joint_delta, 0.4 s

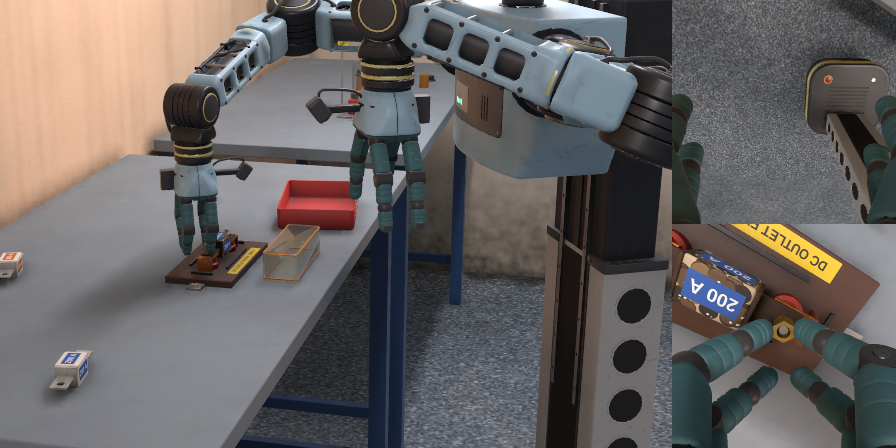R joints 95 31 -112 84 96 -72 -41, 523 -148 906, 0 0 -100, -5 100 0, 11, tips 18 -14 131, 19 13 131, -19 12 131, -19 -12 131. L joints 102 86 -80 121 -77 109 -53, 362 360 1106, 0 0 -100, 0 -100 0, 112, tips 19 66 131, 19 -66 131, -19 -66 131, -19 66 131. Torso joints 722. Base. Camera 710 1543 1466, -23 -93 -30, -97 24 0

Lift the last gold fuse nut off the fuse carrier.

R496495509511489498187489t500511496i500484493m500485494r500514494 L500500500500500500500500 B500500500
